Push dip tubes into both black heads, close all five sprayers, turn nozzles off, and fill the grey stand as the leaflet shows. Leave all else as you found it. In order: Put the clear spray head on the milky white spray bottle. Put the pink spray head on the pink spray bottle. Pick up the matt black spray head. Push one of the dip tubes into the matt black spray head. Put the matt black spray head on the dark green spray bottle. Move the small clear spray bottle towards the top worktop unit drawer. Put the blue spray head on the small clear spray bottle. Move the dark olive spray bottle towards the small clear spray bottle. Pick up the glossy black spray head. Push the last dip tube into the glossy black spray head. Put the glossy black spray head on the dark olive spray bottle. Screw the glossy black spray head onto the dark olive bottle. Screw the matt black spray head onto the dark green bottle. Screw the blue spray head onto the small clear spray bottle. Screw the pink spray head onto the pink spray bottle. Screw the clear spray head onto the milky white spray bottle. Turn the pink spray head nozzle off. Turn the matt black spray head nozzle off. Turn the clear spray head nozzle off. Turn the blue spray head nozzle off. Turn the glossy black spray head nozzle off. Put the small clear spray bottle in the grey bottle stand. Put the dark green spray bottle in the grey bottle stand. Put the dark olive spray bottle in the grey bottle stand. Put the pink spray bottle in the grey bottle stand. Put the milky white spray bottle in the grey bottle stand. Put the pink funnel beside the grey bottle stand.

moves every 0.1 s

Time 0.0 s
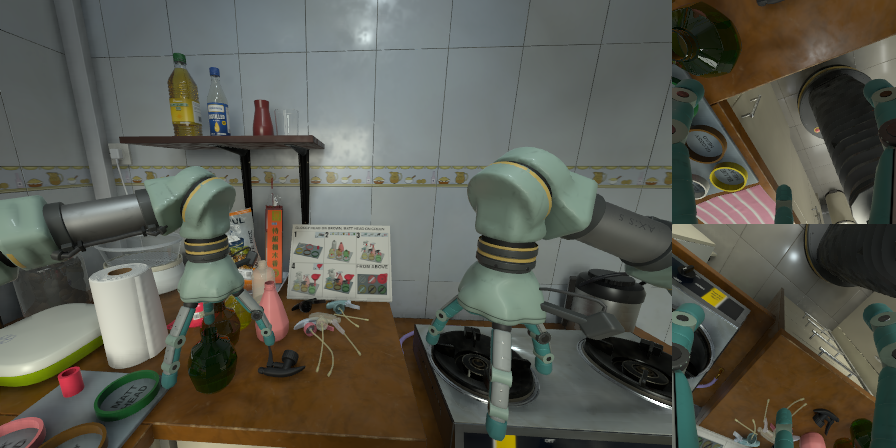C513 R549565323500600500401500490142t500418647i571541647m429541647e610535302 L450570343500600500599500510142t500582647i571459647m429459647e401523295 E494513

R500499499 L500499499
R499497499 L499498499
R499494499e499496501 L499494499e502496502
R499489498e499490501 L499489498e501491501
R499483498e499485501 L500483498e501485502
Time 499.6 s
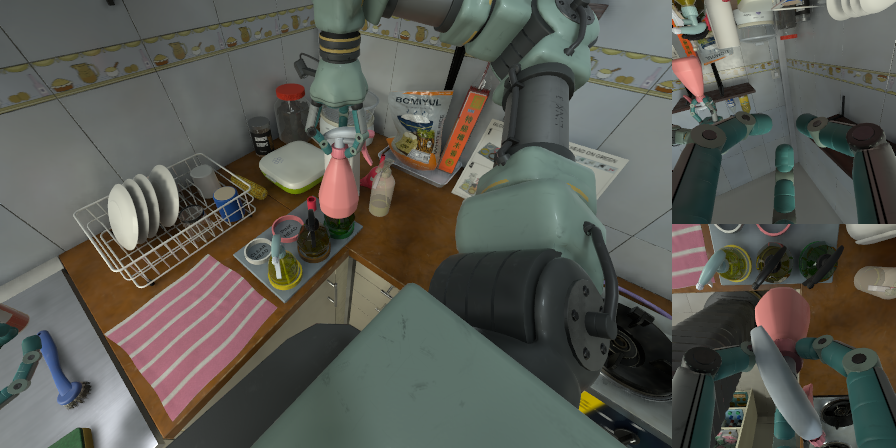C549 R501568361500600500595500531028t500480646i518510646m479513646e569525353 L386593280528500596411538526026t500521646i518489647m482490646e389595155 E456549

hold
hold
hold
R478498495500510500500
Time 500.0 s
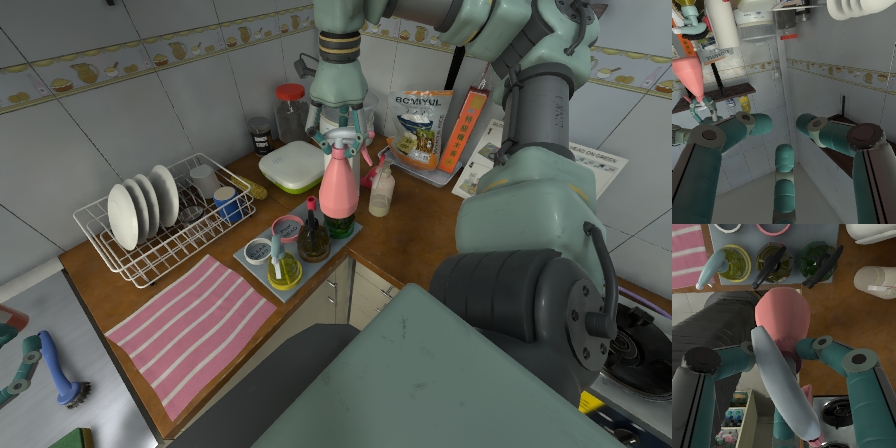C549 R501568361500600500595500531028t500479646i517511646m479512646e569525353 L386593280528500596411538526026t500521646i518489647m482490646e388595155 E456549

R455498492500520500500
R436500490500527500500
R431504492500530500500
R435514500500530500500
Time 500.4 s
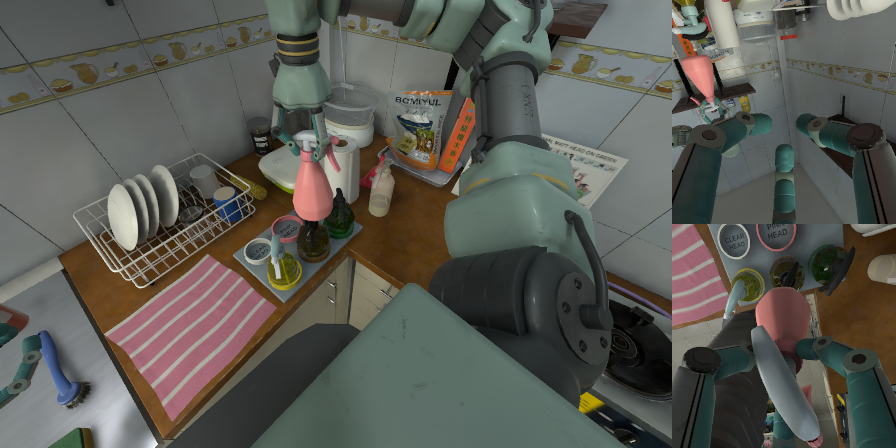C549 R486568359500600500600500510028t500479646i517511646m479512646e552522357 L386593280528500596411538526026t500521646i518489647m482490646e388595155 E456549

R443525509500530501500
R458538521500530501500i481490489m522489488
R472547530501531501500
R484552536501531501500
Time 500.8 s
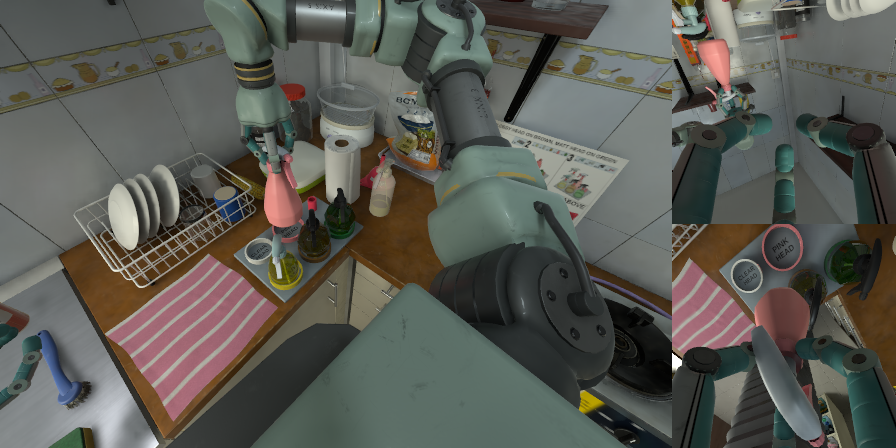C549 R468577363501600500597499475028t500479646i517510646m479513646e537527360 L387593279528500596411538526026t500521646i518489647m482490646e389595155 E456549

R490554539501531501500
R492555540500530501500
R492555540500530501500
R492555540501530500500
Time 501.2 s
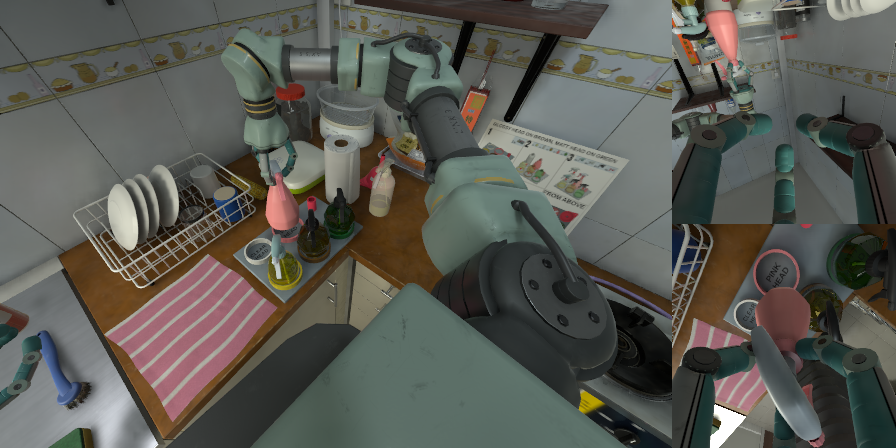C549 R463599378500600499579499439028t500479646i517510646m479513646e532539362 L386593279528500596411538526026t500521646i518489647m482490646e389594154 E456549

R492552538501529500500
R495536526501520500500
R499518513501511500500
hold
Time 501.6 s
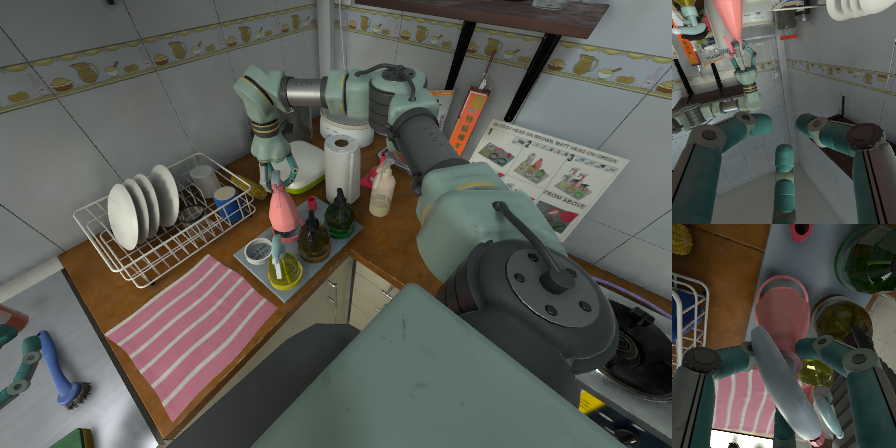C549 R461613388501600499560499420028t500479646i517510646m479513646e527548362 L387593279528500596411538526026t500521646i518489647m482490646e389594154 E456549

hold
hold
hold
hold
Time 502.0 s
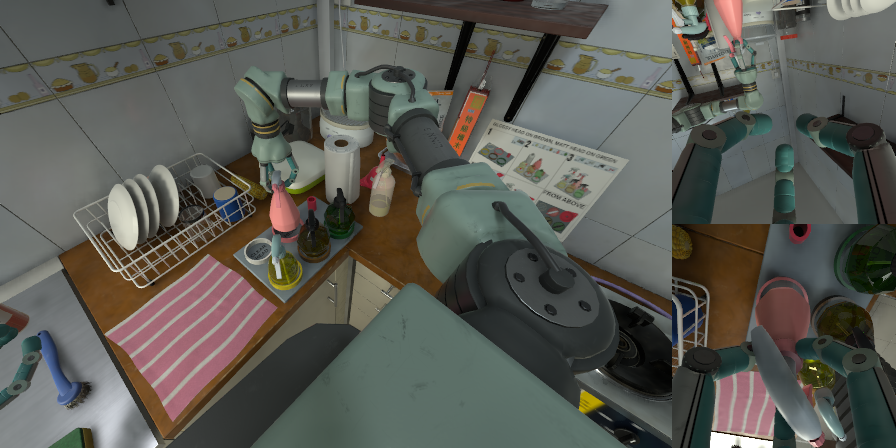C549 R461613388501600500559500420028t500479646i517510646m479513646e526548363 L386593279528500596411538526026t500521646i518489647m482490646e389594155 E456549

R500505502500498500500
R501512503500497500500
R501515503500497500500
R501514501
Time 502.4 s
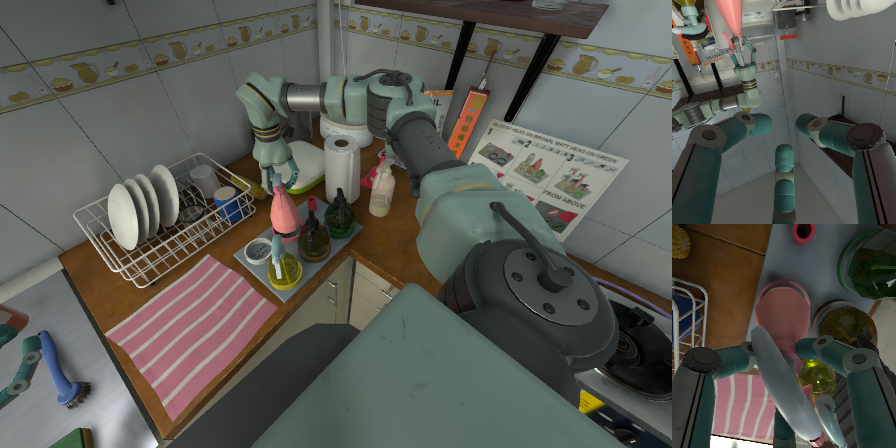C549 R461617389501600500561499421028t500479646i517510646m479513646e526550363 L386593279528500596411538526026t500521646i518489647m482490646e389595154 E456549

R501513500
R501512499
R501512499
R501511499
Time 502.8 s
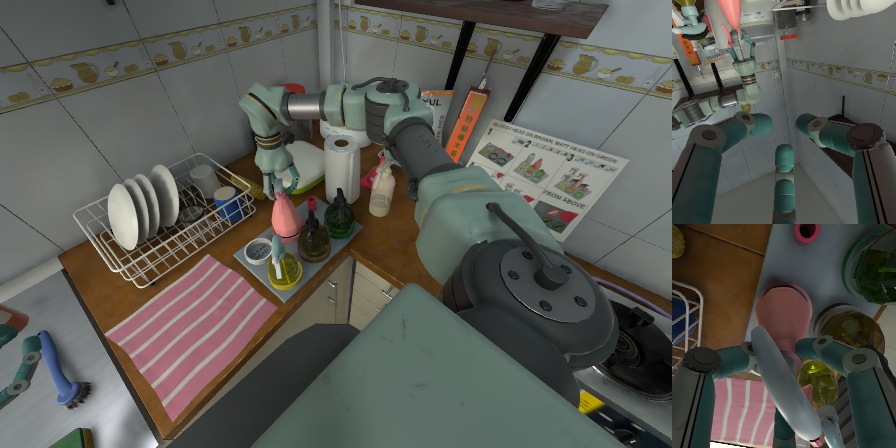C549 R460621389501600500562500421028t500479646i517510646m479513646e525553363 L387593279528500596411538526026t500521646i518489647m482490646e389595154 E456549

R501507499
hold
hold
R502501499t500511496i485493493m517491492
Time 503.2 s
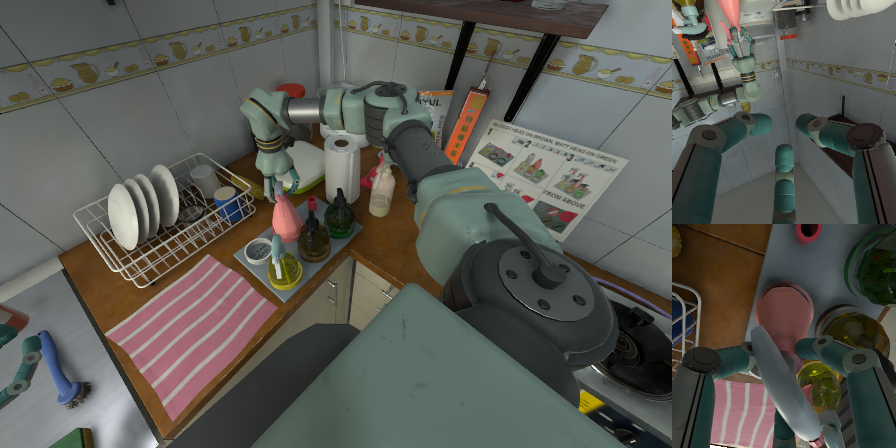C549 R460624389501600500562500422028t500479646i517510646m479513646e525554363 L386593279528500596411538526026t500521646i518489647m482490646e389595155 E456549

Rt500504499i495497498m506497498
Rt500499500i501500500m499500500
Rt500498500i502501500m498501500
Rt500497500i502502500m498502500
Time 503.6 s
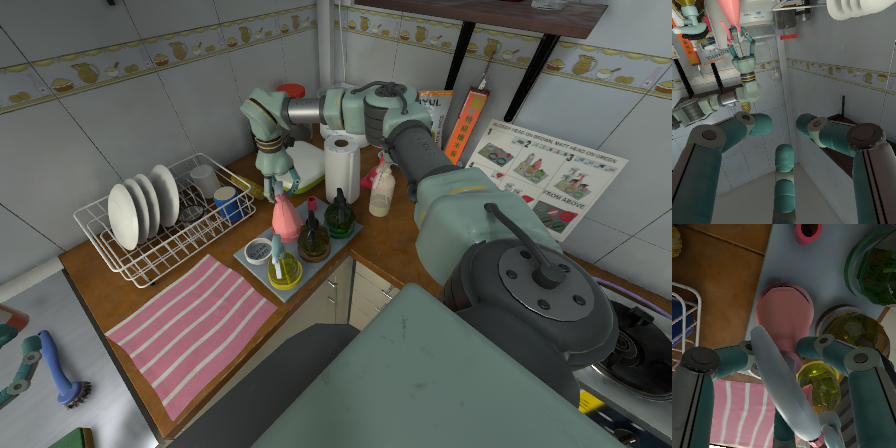C549 R460624390501600500562500422032t500477646i519511646m477513646e525554363 L386593279528500596411538526026t500521646i518489647m482490646e389595155 E456549

Rt500496500i503502500m497502500
Rt500487500i512507500m490506500
Rm492504500
hold
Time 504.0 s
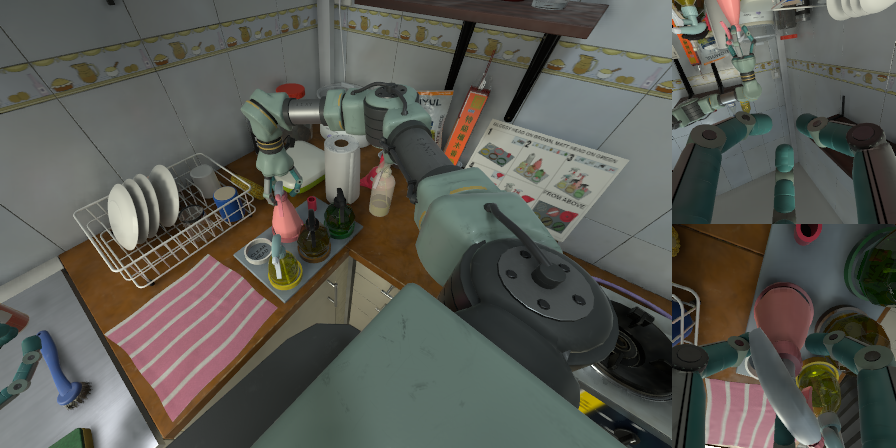C549 R461624389501600500562500422052t500466646i528516646m470518646e525554363 L386593279528500596411538526026t500521646i518489647m482490646e389595155 E456549

hold
hold
Rm500500501
hold
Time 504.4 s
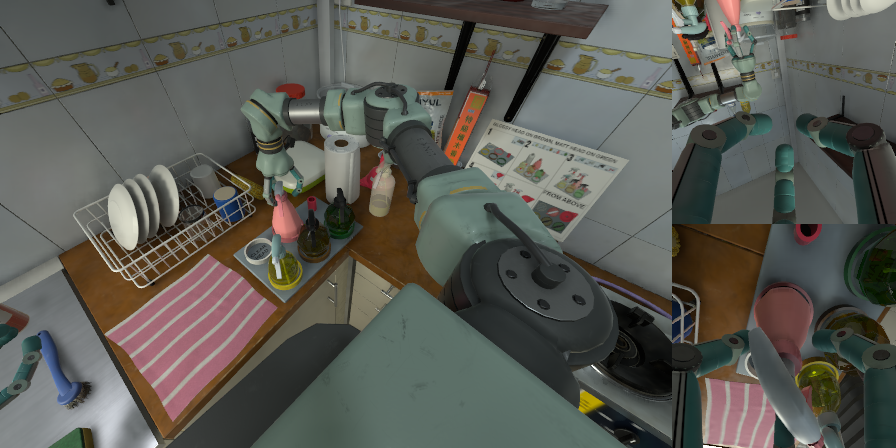C549 R461624389501600500562500421057t500464646i532518646m468519646e525554363 L386593279528500596411538526026t500521646i518489647m482490646e389595155 E456549

hold
hold
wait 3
R500484499t500491501i507504501m493504500
R498470499
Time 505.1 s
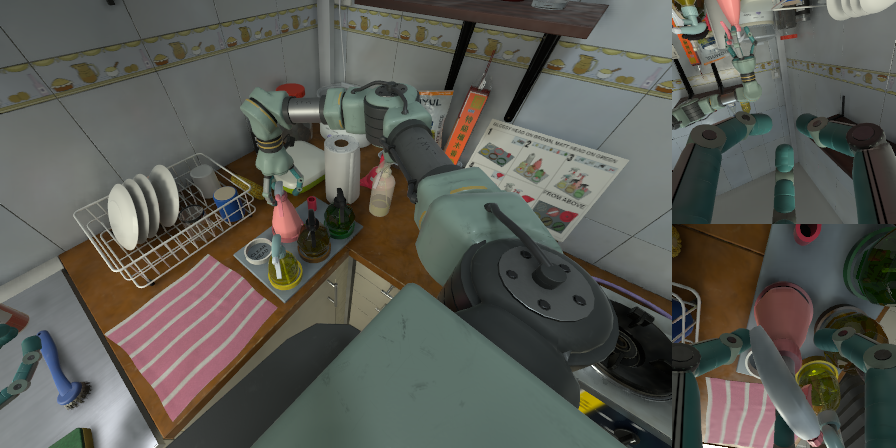C549 R460622389501600500562500422065t500459647i535520647m465520647e525554363 L386593279528500596411538526026t500521646i518489647m482490646e389595155 E456549

R498458499
R502455499500499500500t500498500
R513458503500498500500
R526465508500497500500
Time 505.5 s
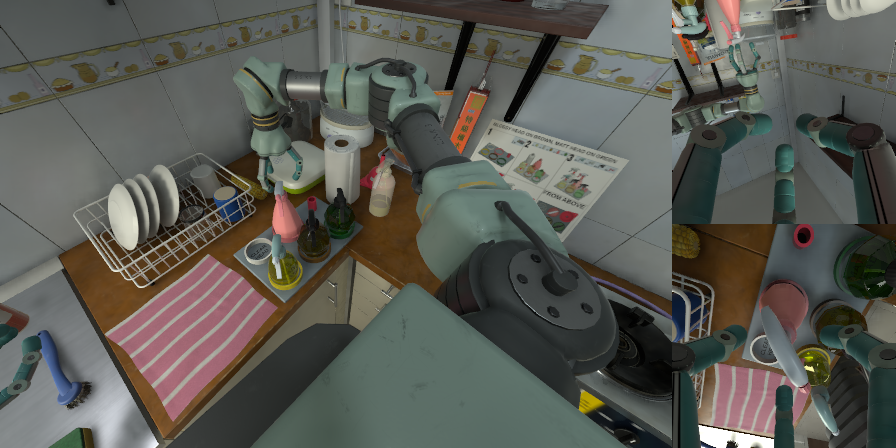C549 R461609390501600500563500422073t500455647i538522647m462522647e526546363 L387593279528500596411538526026t500521646i518489647m482490646e389595155 E456549

R542477513500496500500
R554488517500495500500
R561496519499495500500
R563498520499494500500
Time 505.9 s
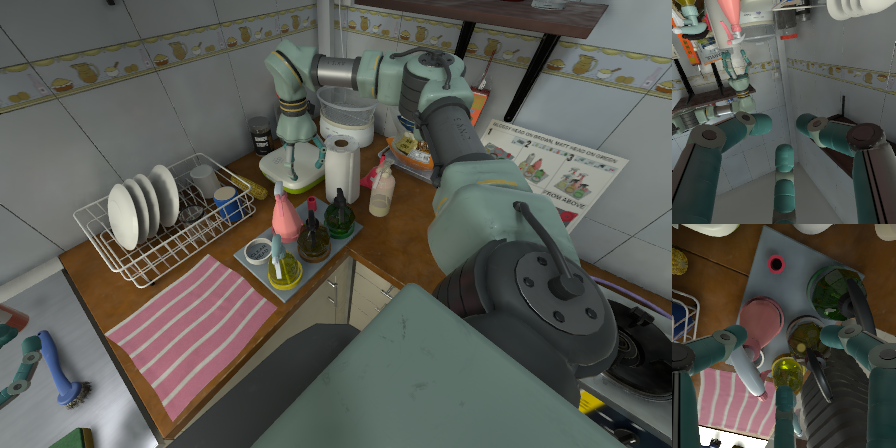C549 R479604396500600500567500426073t500455647i538522647m461523647e540542363 L386593279528500596411538526026t500521646i518489647m482490646e389595155 E456549

R563499520500494500500
R563498519500494500500
R562498519500494500500
R563499519500494500500
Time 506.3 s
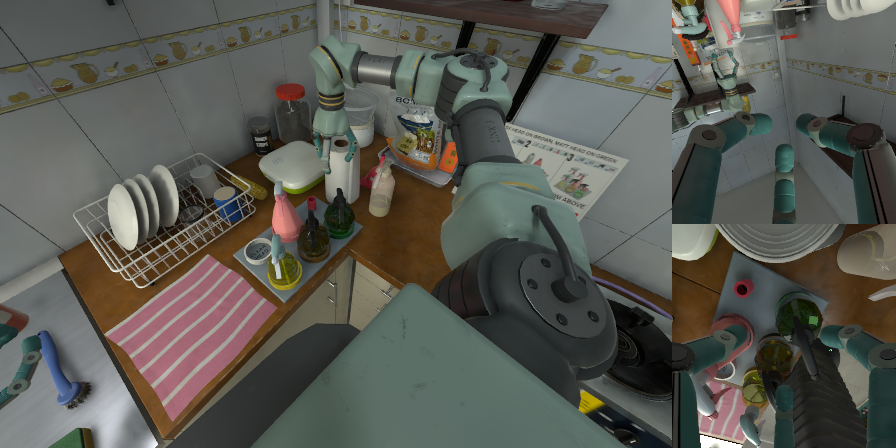C549 R497604402500600500572500430073t500455647i538522647m461523647e555543361 L386593279528500596411538526026t500521646i518489647m482490646e389595155 E456549

R563499520500494500500
R563499520500494500500
R563499520500494500500
R562498519500494500500
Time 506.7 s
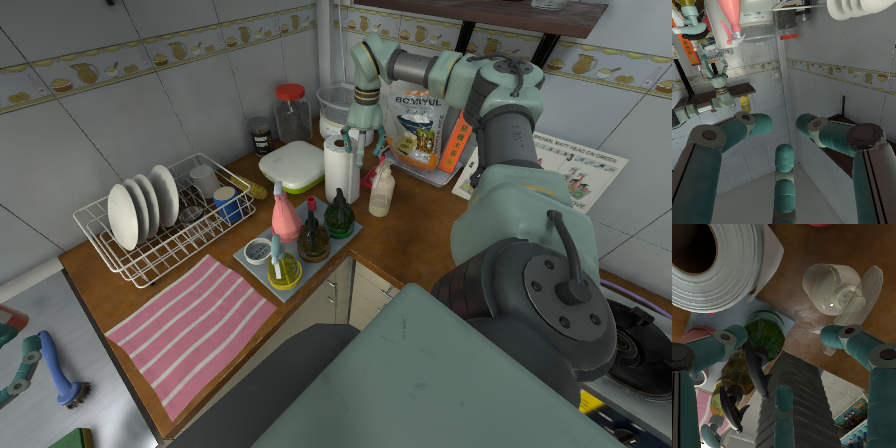C549 R520604410500600500577500436073t500455647i538522647m461523647e567544358 L386593279528500596411538526026t500521646i518489647m482490646e388595155 E456549

R562498519500494500500
R559498518500495500500
R542498512
R522498506501498500500
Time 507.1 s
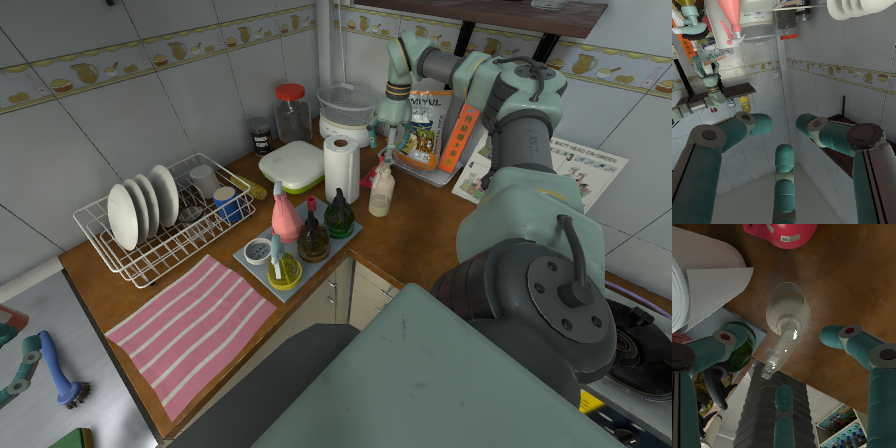C549 R538604416499600499580500441073t500455647i538522647m461523647e574544355 L386593279528500596411538526026t500521646i518489647m482490646e388595155 E456549

hold
hold
hold
hold
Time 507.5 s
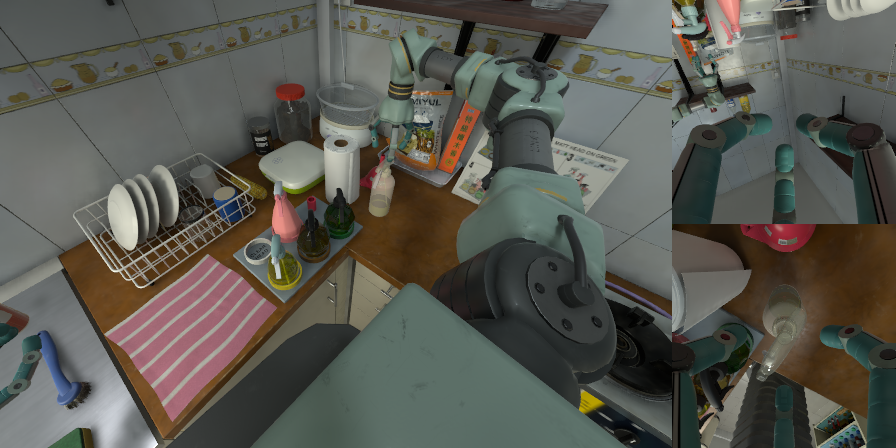C549 R539604416499600500581501441073t500455647i538522647m461523647e575544355 L386593280528500596411538526026t500521646i518489647m482490646e388595155 E456549

R501499498
hold
hold
hold
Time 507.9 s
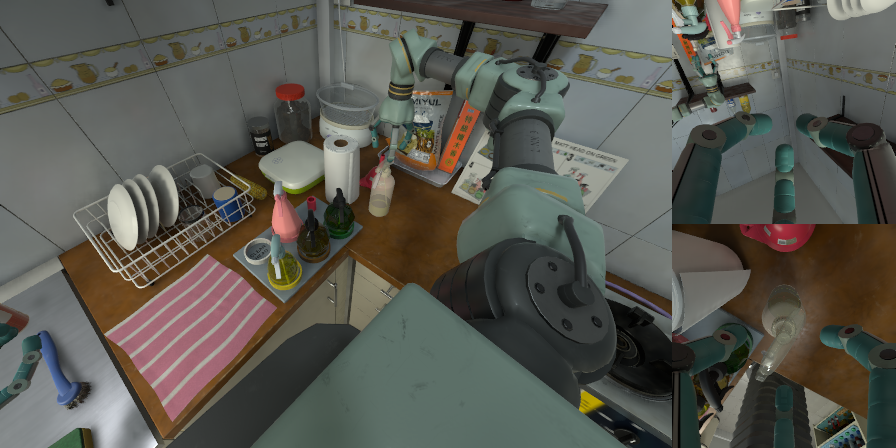C549 R539604416499600500581501441073t500455647i538522647m461523647e575545354 L386593279528500596411538526026t500521646i518489647m482490646e388595155 E456549

R500514496500501500500
R499530494500502499500
R500540494
R500539496
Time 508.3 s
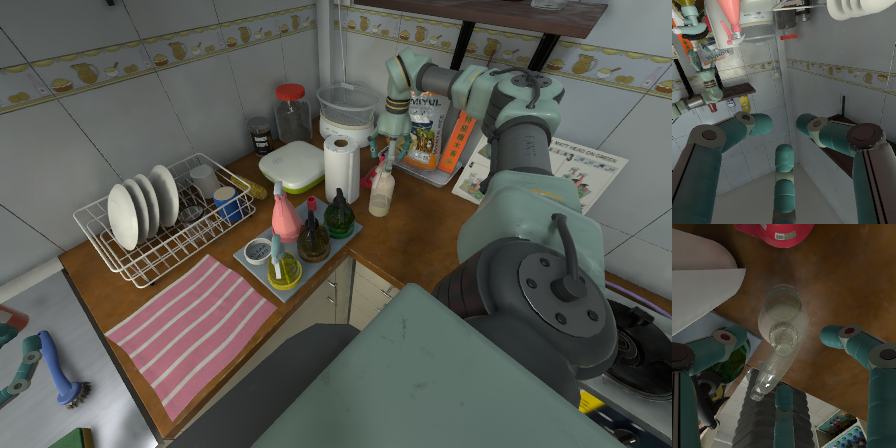C549 R539614415500600500580500440073t500455647i538522647m461523647e575547355 L386593280528500596411538526026t500521646i518489647m482490646e388595155 E456549

R500532498500501500500
R500525498
R500515498
hold
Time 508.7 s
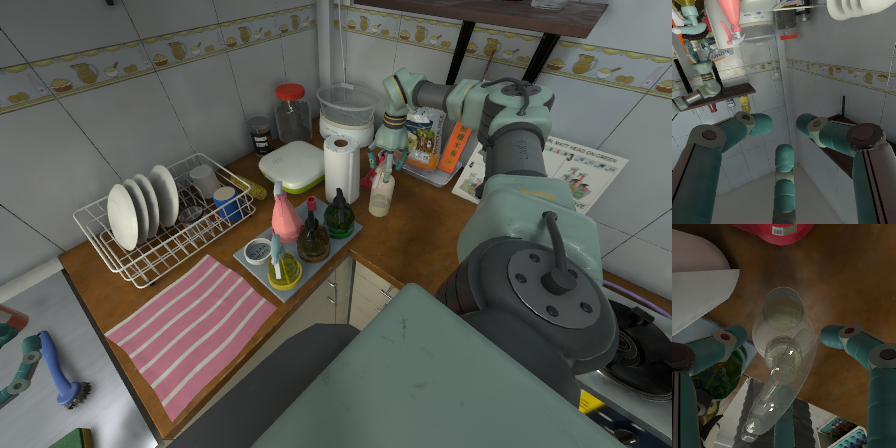C549 R539622415501600500579499439073t500455647i538522647m461523647e574551355 L386593279528500596411538526026t500521646i518489647m482490646e388595155 E456549

hold
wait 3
R499498499
R499497499
hold
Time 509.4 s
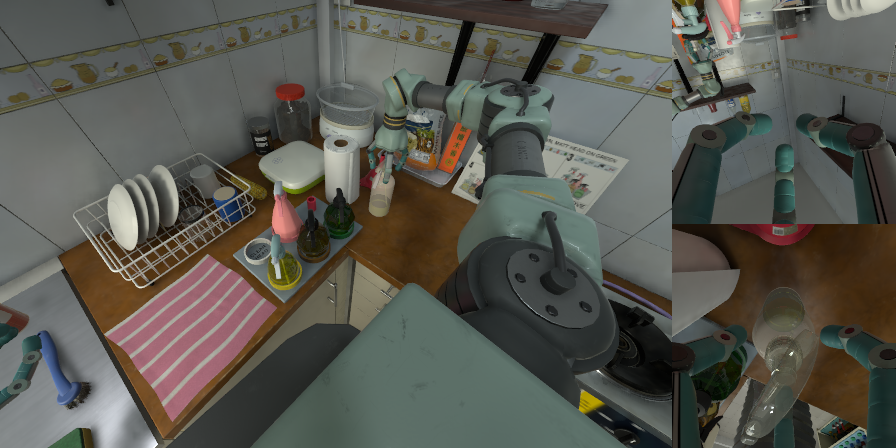C549 R539622415500600500579499439073t500455647i538522647m461523647e574551355 L386593279528500596411538526026t500521646i518489647m482490646e388595155 E456549

hold
hold
Rt500505500i496498500m504498500
Ri495497500m504497500
Rt500506500m504497500
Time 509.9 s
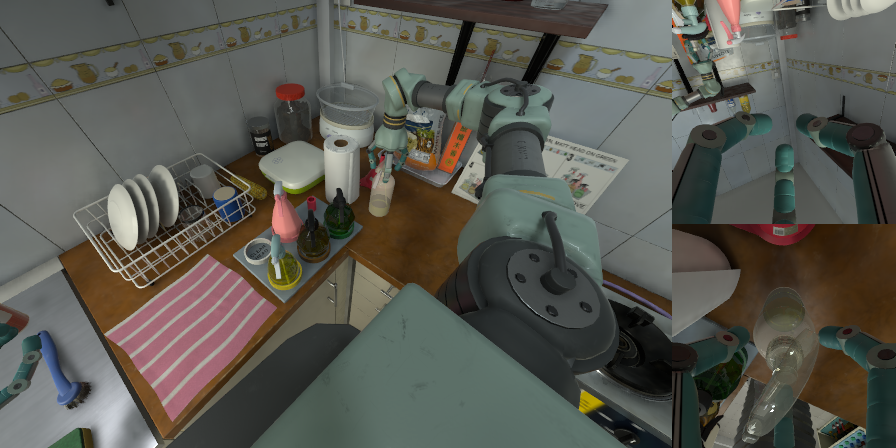C549 R539622415500600500579499439067t500459647i536521647m464521647e574551355 L386593279528500596411538526026t500521646i518489647m482490646e388595155 E456549

Rt500506500i495497500m505497500
Rt500506500i495497500m505497500
Rt500506500i495497500m505497500
Rt500506500i495497500m505497500
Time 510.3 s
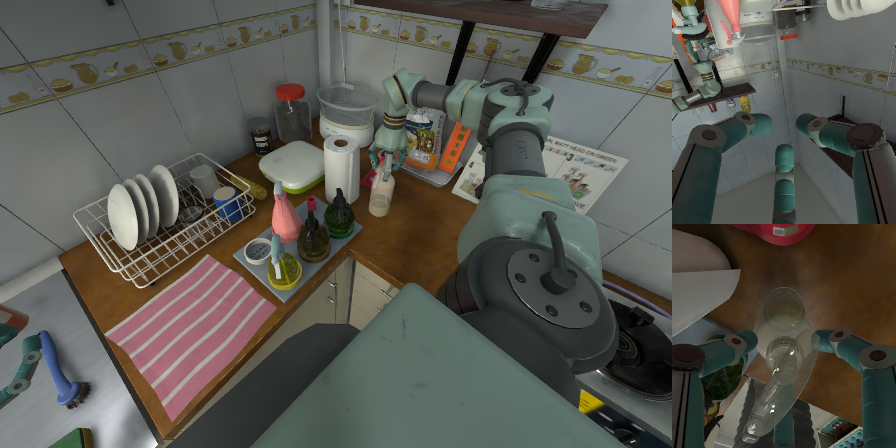C549 R539622415500600500579500439054t500466647i530518647m469518647e574551355 L386593279528500596411538526026t500521646i518489647m482490646e388595155 E456549

Rt500506500i495497500m505497500
Rt500506500i495497500m505497500
Rt500506500i495497500m505497500
Rt500506500i495497500m505497500
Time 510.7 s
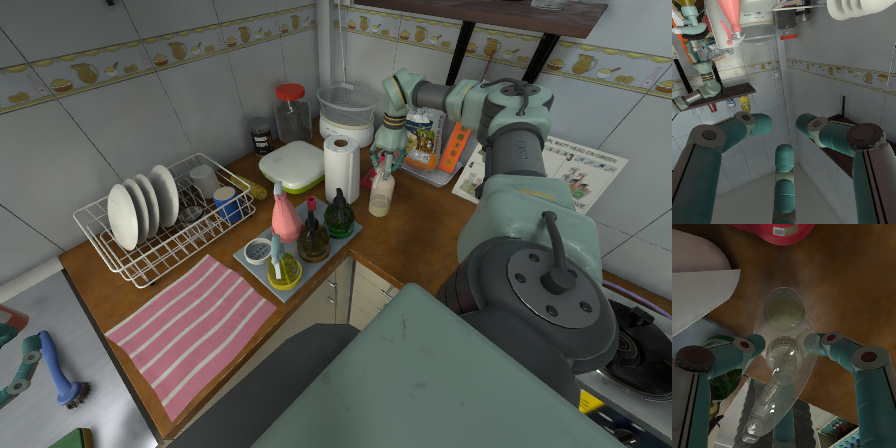C549 R539622415500600500579500439042t500472647i525515647m474515647e574551355 L386593279528500596411538526026t500521646i518489647m482490646e388595155 E456549

Rt500506500i495497500m505497500
Rt500506500i495497500m505497500
Rt500501499i499499499m505497499
Rt500505498i494496497m505497498
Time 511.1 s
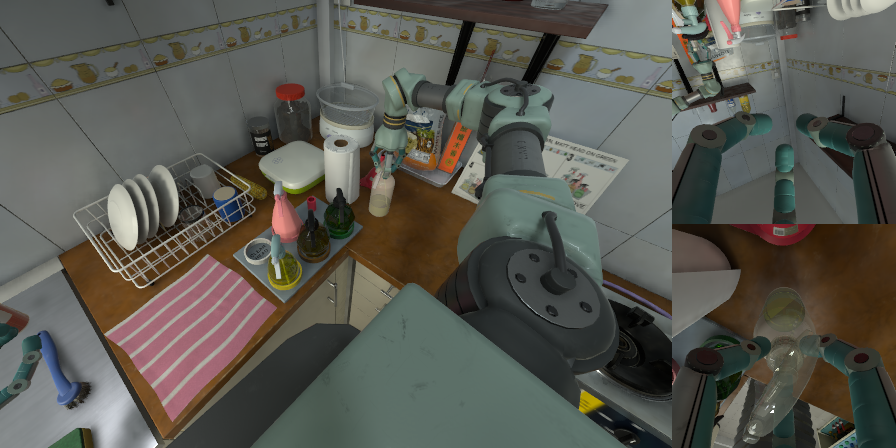C549 R539622415500600500579500439031t500478648i521512648m479512647e574551355 L386593279528500596411538526026t500521646i518489647m482490646e388595155 E456549

Rt500511495i486492493m513493494
Rt500515494i482490492m516491492
Ri483490492
hold
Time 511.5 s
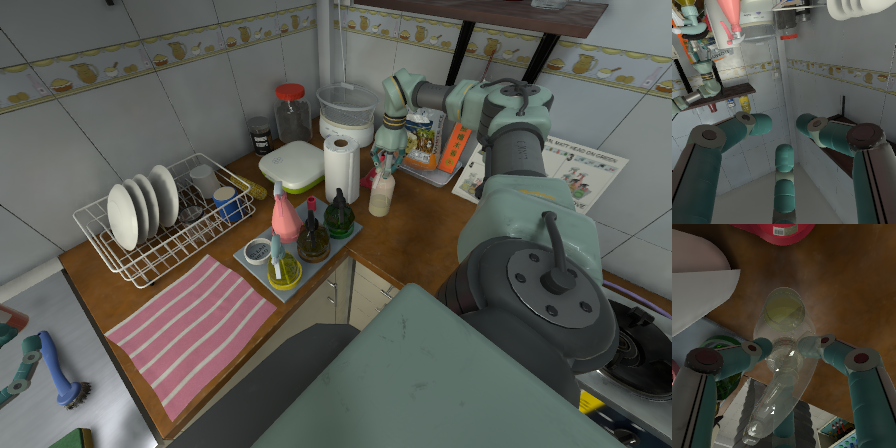C549 R539622415500600500579499439028t500480647i520512647m480511647e574551355 L386593279528500596411538526026t500521646i518489647m482490646e388595155 E456549

hold
hold
hold
R500497498
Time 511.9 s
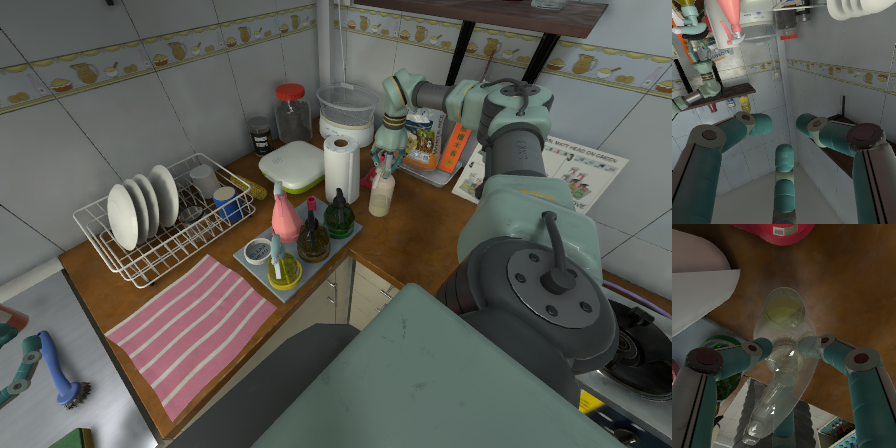C549 R539622415500600500579499439028t500480647i520512647m480511647e574551355 L386593279528500596411538526026t500521646i518489647m482490646e388595155 E456549

hold
hold
hold
hold
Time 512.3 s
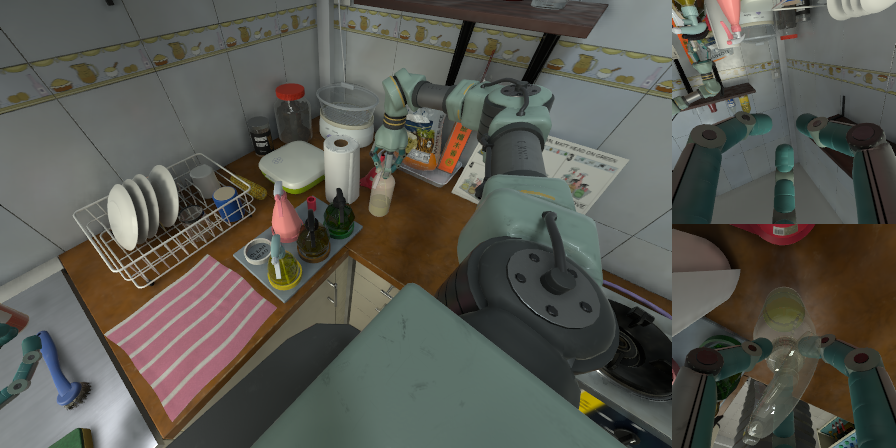C549 R539622415500600500579499439028t500480647i520512647m480511647e574551355 L386593279528500596411538526026t500521646i518489647m482490646e388595155 E456549

hold
hold
R500485498
R499472497
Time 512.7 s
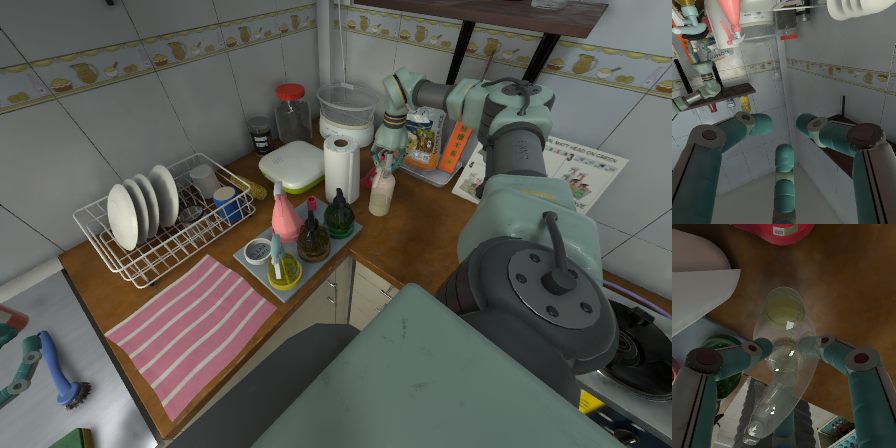C549 R539620415500600500579500439028t500480647i520512647m480511647e574551355 L386593279528500596411538526026t500521646i518489647m482490646e388595154 E456549

R497461492t500512495m516492492
R493457483
R487457470t500514493i482489490m519491490
R482459458t500516493i480488489m520489489
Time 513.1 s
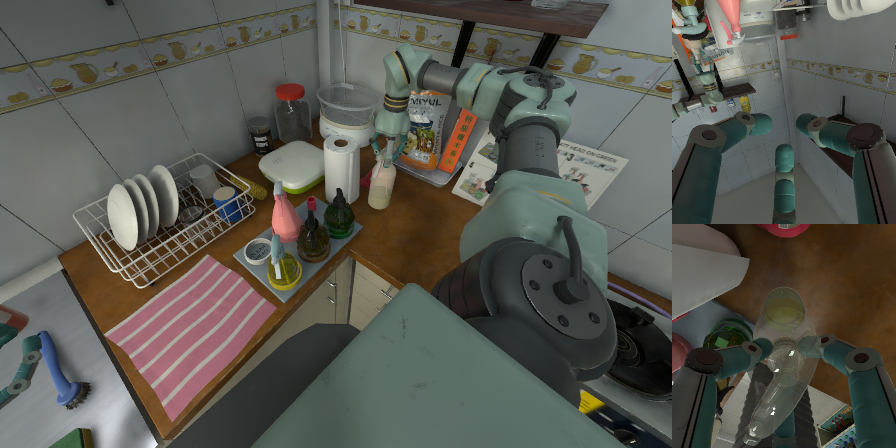C549 R536607409500600500579500439028t500480646i520511647m481512646e578547353 L386593279528500596411538526026t500521646i518489647m482490646e388595154 E456549

R479462451t500517492i477487488m522488488
R478463448i477487487
R477463447
R477463446m522488487
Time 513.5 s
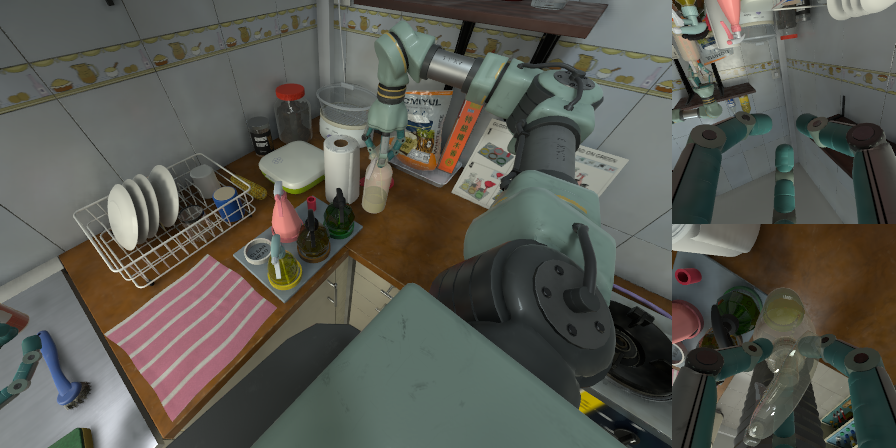C549 R529597394500600501579500439028t500480646i520512647m480511646e584545350 L386593280528500596411538526026t500521646i518489647m482490646e388595155 E456549

R476463446
R477463447e498488500
R477463447e494485502
R477463447e490484504
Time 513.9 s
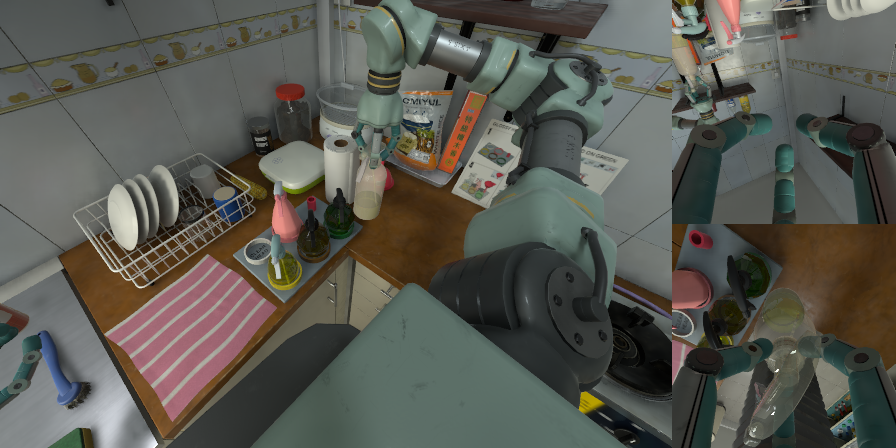C549 R520583375500600501579500439028t500480646i520511647m481511646e584542349 L386593280528500596411538526026t500521646i518489647m482490646e388595155 E456549

R477463447e487481505
R477463447
R477463447
R478466449
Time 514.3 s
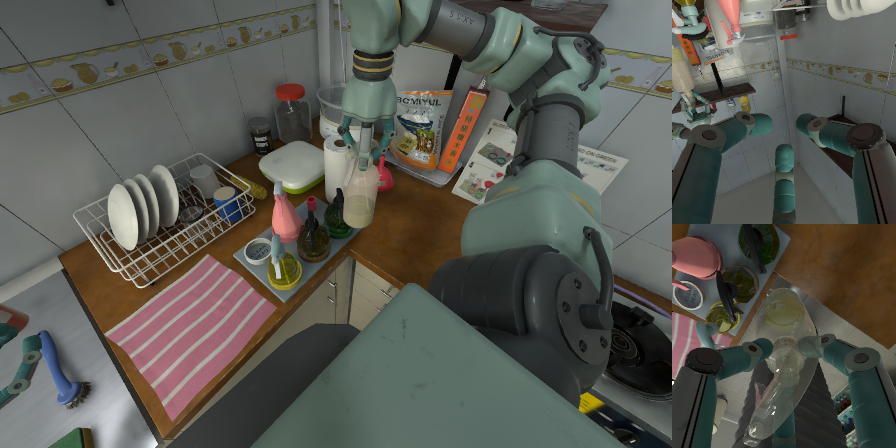C549 R512571357500600501579500439028t500480646i520511647m481511646e580535351 L386593280528500596411538526026t500521646i518489647m482490646e388595155 E456549

R485475464
R492486480
hold
hold
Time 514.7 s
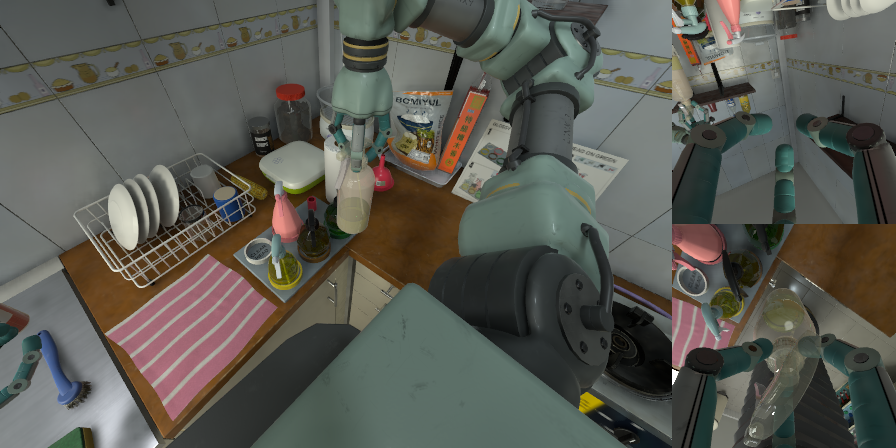C549 R509567350501600500579500439028t500480646i520511647m481511646e576531352 L386593280528500596411538526026t500521646i518489647m482490646e389595155 E456549

hold
hold
hold
hold
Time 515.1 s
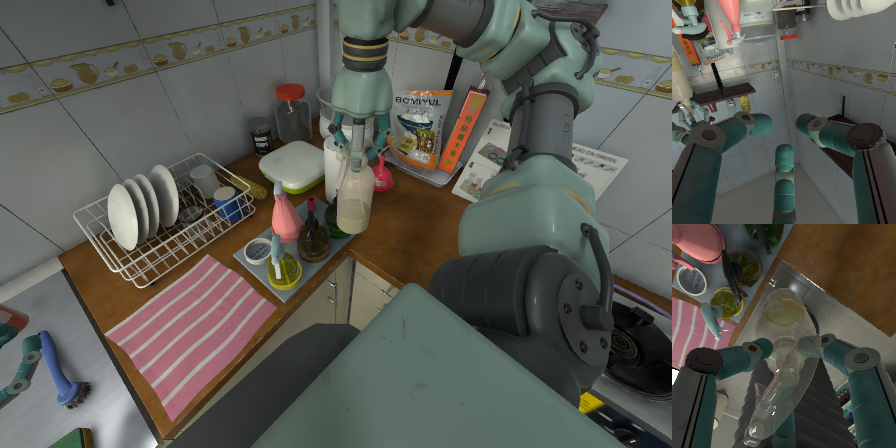C549 R509567350500600500579500439028t500480646i520511647m481511646e575531352 L386593280528500596411538526026t500521646i518489647m482490646e388595155 E456549

R501499499
hold
hold
R501499499
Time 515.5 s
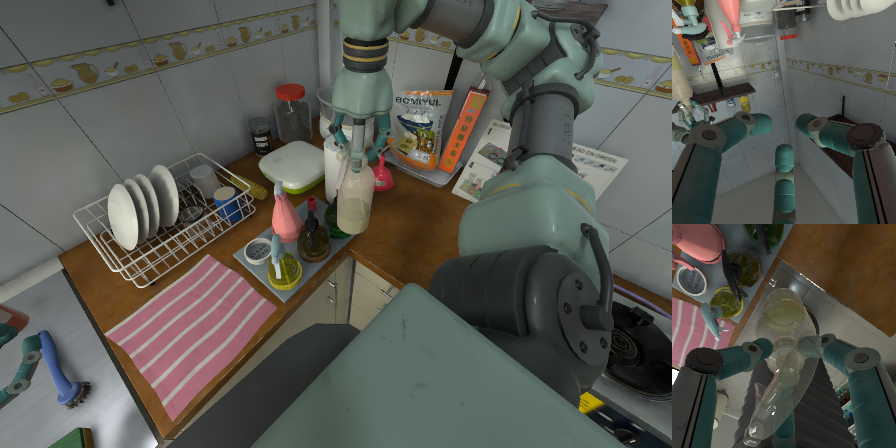C549 R509567351500600500579500439028t500480646i520511647m481511646e576531352 L386593280528500596411538526026t500521646i518489647m482490646e388595155 E456549

Ri476488487m522489488
hold
hold
hold
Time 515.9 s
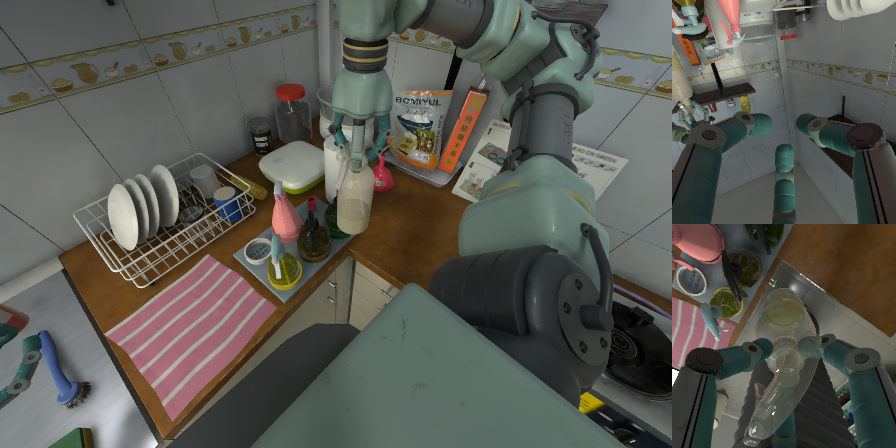C549 R509567351500600500579500439028t500480646i520512647m481511646e576532352 L386593280528500596411538526026t500521646i518489647m482490646e388595155 E456549

B501498500
B501496500
B502494500
B502493500
